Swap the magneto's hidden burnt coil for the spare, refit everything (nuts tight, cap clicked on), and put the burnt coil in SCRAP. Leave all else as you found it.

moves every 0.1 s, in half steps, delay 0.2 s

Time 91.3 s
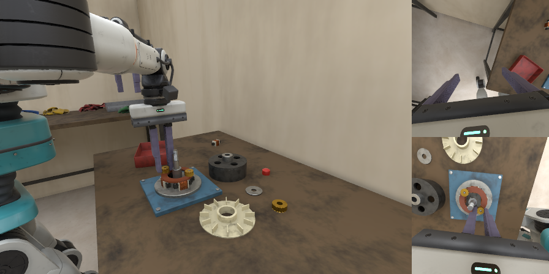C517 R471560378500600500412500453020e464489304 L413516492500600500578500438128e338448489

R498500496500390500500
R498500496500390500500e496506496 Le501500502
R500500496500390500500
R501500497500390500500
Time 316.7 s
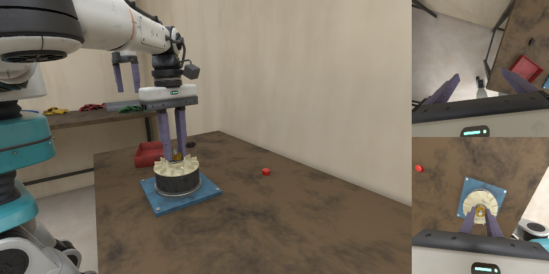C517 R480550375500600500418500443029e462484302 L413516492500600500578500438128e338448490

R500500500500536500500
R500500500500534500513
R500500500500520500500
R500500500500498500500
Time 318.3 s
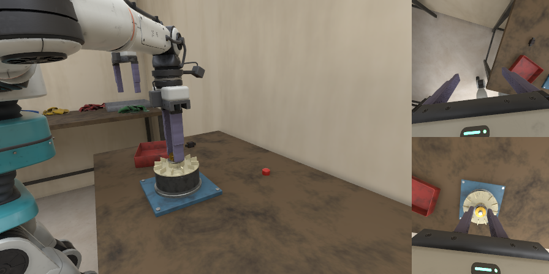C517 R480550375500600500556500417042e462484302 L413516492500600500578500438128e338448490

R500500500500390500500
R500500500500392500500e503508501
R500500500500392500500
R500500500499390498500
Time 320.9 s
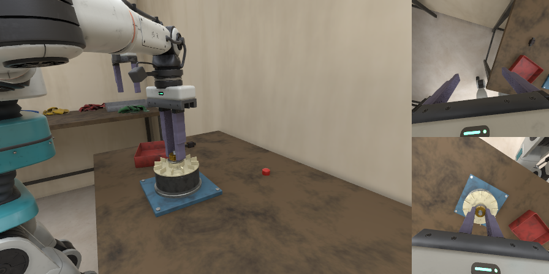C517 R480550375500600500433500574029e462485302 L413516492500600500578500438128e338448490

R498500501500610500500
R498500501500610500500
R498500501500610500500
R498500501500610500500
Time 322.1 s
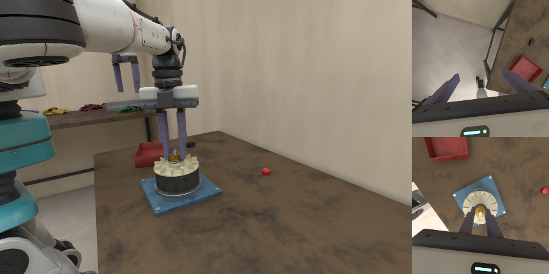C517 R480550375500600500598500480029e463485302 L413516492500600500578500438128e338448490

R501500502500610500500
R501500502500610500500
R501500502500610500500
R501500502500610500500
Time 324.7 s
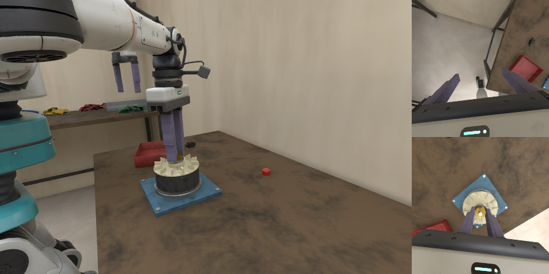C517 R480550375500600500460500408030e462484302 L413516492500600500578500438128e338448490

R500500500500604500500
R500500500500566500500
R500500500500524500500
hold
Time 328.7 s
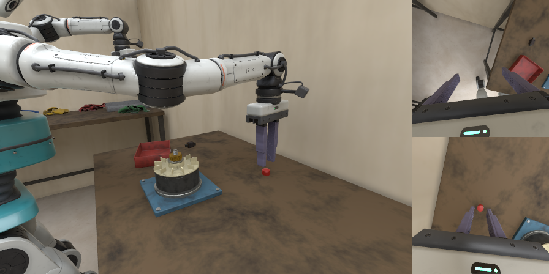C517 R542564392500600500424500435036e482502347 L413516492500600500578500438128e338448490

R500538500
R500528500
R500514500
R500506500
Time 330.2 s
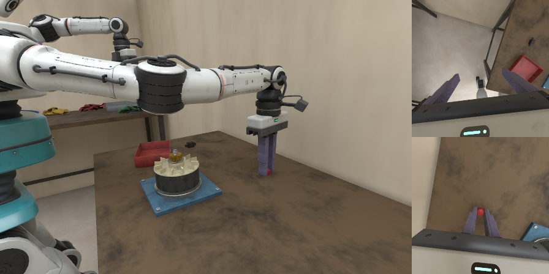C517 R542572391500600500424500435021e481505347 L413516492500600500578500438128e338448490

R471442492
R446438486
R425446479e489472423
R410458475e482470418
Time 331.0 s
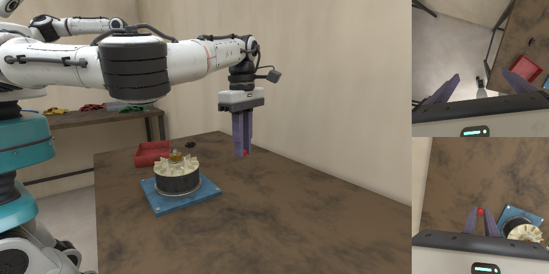C517 R524555387501600500424501435021e477496325 L413516492500600500578500438128e338448490

R405462475
R405464475
R408466476
R416470479
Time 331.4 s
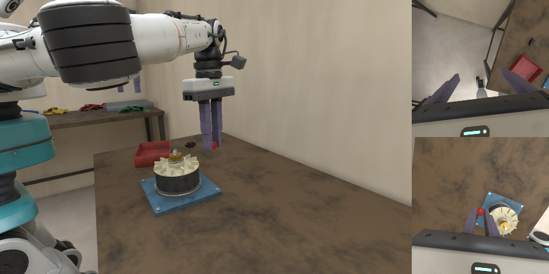C517 R501546380501600500424501435021e471490312 L413516492500600500578500438128e338448490

R431484483
R449502487
R472516494
R492522497
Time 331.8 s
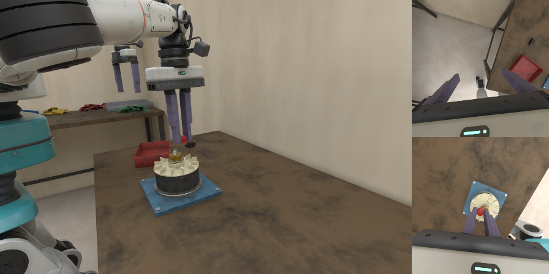C517 R483540376501600500424501435021e464485304 L413516492500600500578500438128e338448490

R500514500
hold
hold
hold
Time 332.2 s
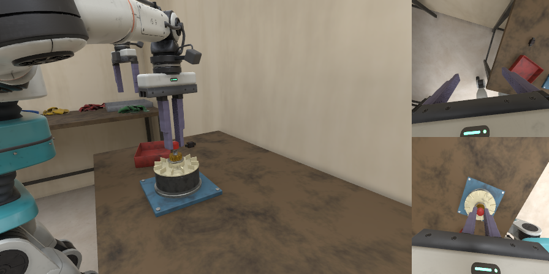C517 R480543375500600500424500435021e463484302 L413516492500600500578500438128e338448490

hold
hold
R500502500
hold
R500500500
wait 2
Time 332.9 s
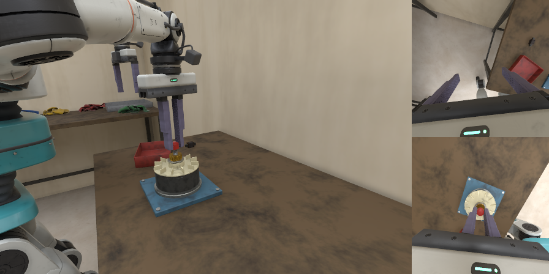C517 R480543375500600500424500435021e463484302 L413516492500600500578500438128e338448490

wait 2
R500502500
R502506499
R502510499
R500510500
R500510500
R500512500
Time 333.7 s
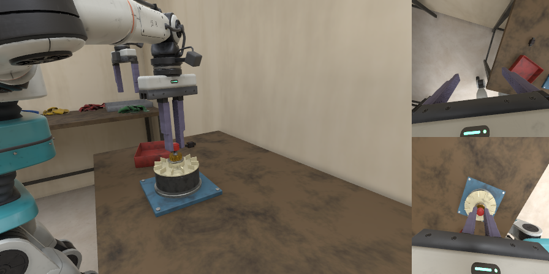C517 R480544375500600500424500435021e463484302 L413516492500600500578500438128e338448490

R500512500
hold
hold
hold
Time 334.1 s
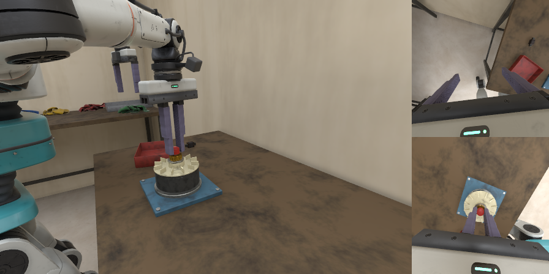C517 R480547375500600500424500435021e462484302 L413516492500600500578500438128e338448490

R500506500
R500512500
R500516500
R500520500
R500524500
R499528498
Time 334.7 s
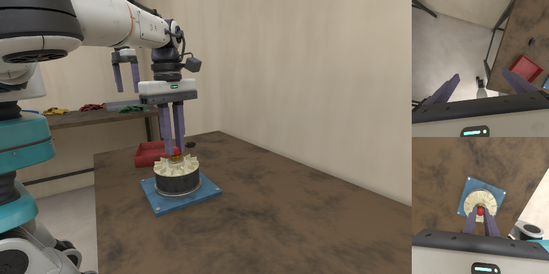C517 R480547375500600500424500435021e462484302 L412516492500600500578500438128e338448490

R503502501
R502502499
hold
hold
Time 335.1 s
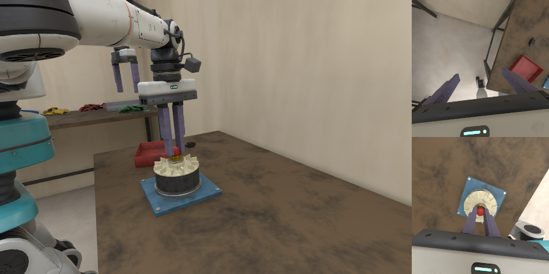C517 R480547375500600500424500435021e462484302 L412516493500600500578500438128e338449490

hold
hold
R500500500
R500498500
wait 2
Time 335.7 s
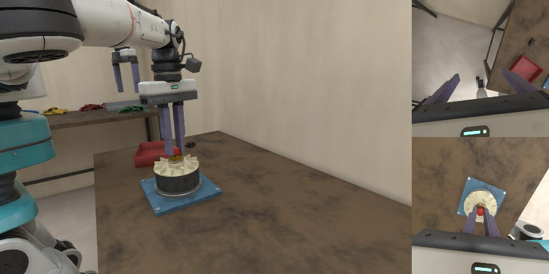C517 R480547375500600500424500435021e462484302 L413516492500600500578500438128e338448490

R500498500500500500515
hold
hold
hold
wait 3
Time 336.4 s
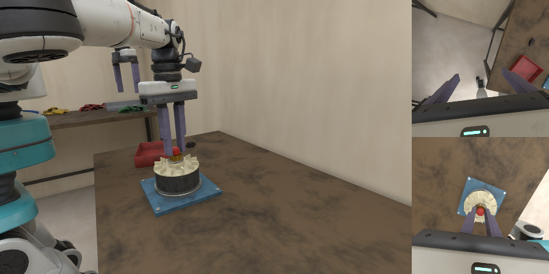C517 R480547375500600500424501435035e462484302 L413516492500600500578500438128e338448489

hold
R500478500
R501452502
R501428515500498500500
R501422533498490501519
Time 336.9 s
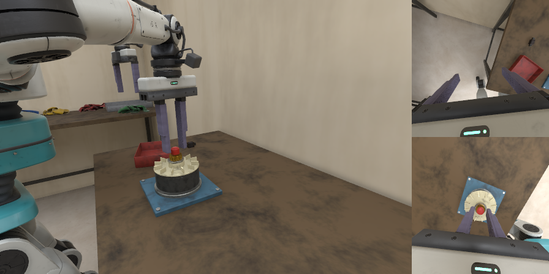C517 R480543375500600500424500435036e462484302 L413516492500600500578500438128e338448490

R501454560498460501500
R502494581500428500500
R501522589500412500500
R501534587500410500500e537532589
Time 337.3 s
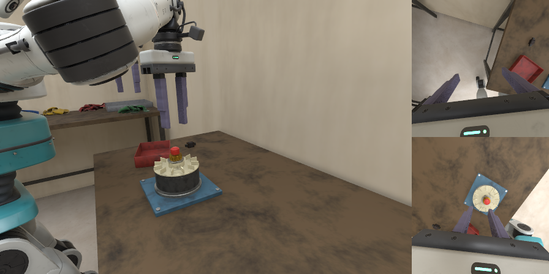C517 R480531385500600500440500420054e471489312 L413516492500600500578500438128e338448489

R502538581500412500500e527528576
R503536579502412499500e519516566
R501534575502412499500e515512562
R501532573502412499500e512502561
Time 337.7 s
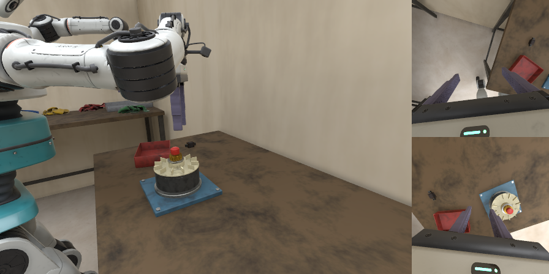C517 R481538403499600499504499400055e479497331 L413516492500600500578500438128e338448490

R501532571502410499500e510498560
R503530570502410499500
R501532571502412499500
R500534572502412499500
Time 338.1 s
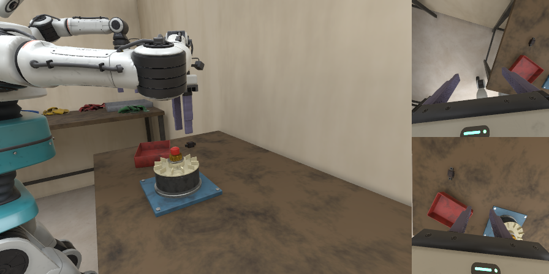C517 R481545419499600499566500425055e482498345 L413516493500600500578500438128e338448490

R501534575502410499500
R501534580502412499500
R501536582502414499500
R501538584502420499500
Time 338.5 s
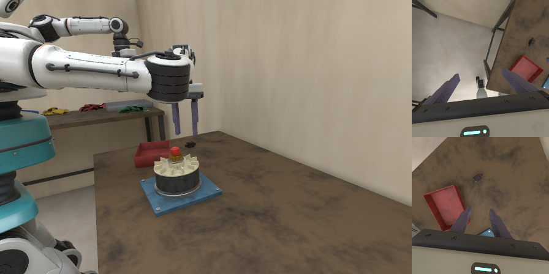C517 R481553436499600500598501482055e482501360 L413516492500600500578500438128e338448490

R503534574501436497500e484498566
R502528564501452497500
R502518546502468499500
R501512529502482499500
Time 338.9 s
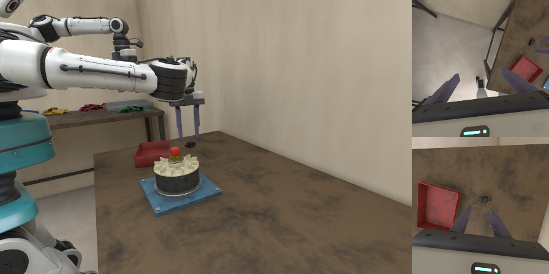C517 R481561452500600499593501536055e479503377 L413516493500600500578500438128e338448490

R501506515502492499500
hold
hold
hold
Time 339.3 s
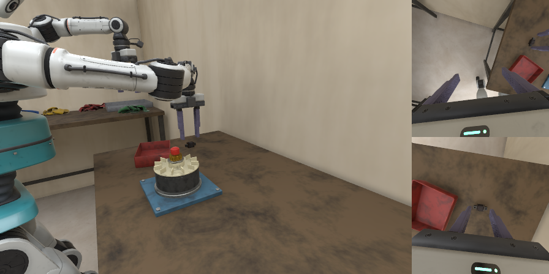C517 R482563458500600499588500547055e476503384 L413516492500600500578500438128e338448490

hold
R497520499502498499500
R496538500
R497540499500498500500
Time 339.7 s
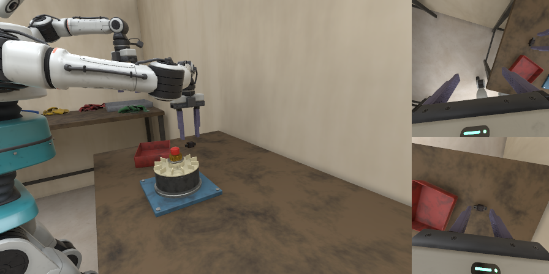C517 R482563458500600500588500547055e476503384 L413516492500600500578500438128e338448490

R498528501
R500516500
hold
R500500500
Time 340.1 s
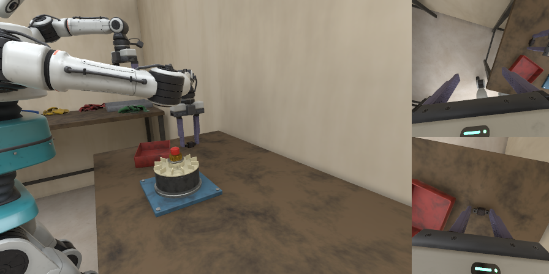C517 R481571458500600500587500548055e476507383 L413516492500600500578500438128e338448490

R500500500500500500460
R500500500500500500460
R500500500500500500460
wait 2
R500500500500500500490
R500500500500500500490
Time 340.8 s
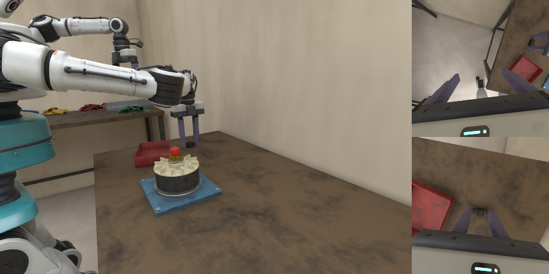C517 R481571458500600500587500548045e476507383 L413516492500600500578500438128e338448490

R500500500500500500490
hold
hold
R500500500500500500510
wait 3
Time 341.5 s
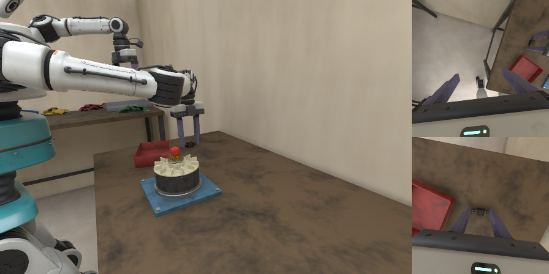C517 R481571458500600500587500548056e476507383 L413516492500600500578500438128e338448490

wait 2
R500480500
R500462500
R501460502
R500470500
R500484500
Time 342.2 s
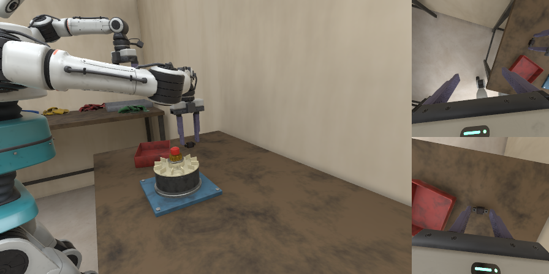C517 R481567458501600500587499548056e476505383 L413516492500600500578500438128e338448490

hold
R500500500
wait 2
R500520500500502500500
R503538501
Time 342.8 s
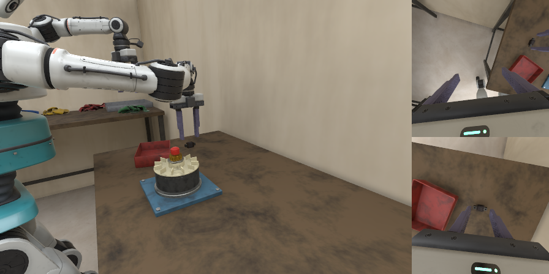C517 R481563458500600500587500548056e476504383 L413516492500600500578500438128e338448490

R503540501500502500500
R500530500
R500516500
hold
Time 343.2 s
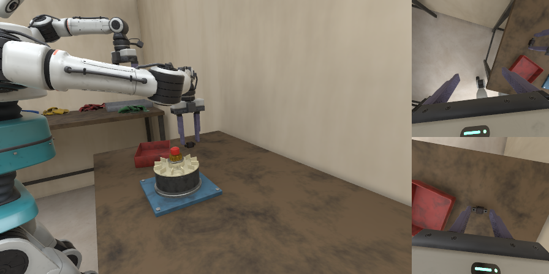C517 R481569458500600500588500547056e476506383 L413516492500600500578500438128e338448490

R500500500
R500500500500500500460
R500500500500500500460
R500500500500500500460
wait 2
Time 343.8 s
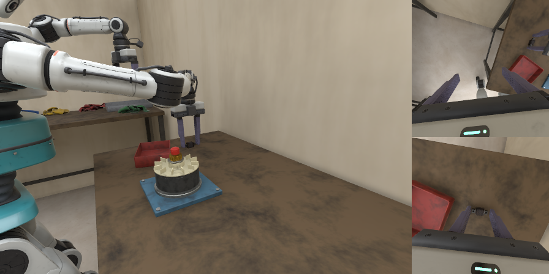C517 R481571458500600500588499547056e476507383 L413516492500600500578500438128e338448490

R500500500500500500490
R500500500500500500490
R500500500500500500490
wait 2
R500482500
R496460497
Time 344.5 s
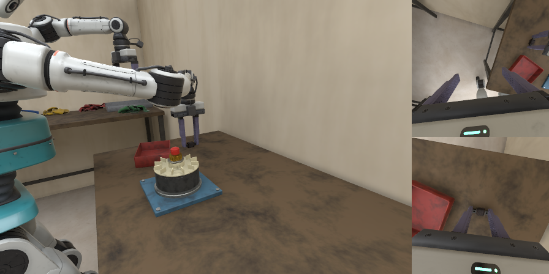C517 R481571458500600500588499547046e476507383 L413516492500600500578500438128e338448490

R489438492
R478428482e512468483
R457442463
R439466448
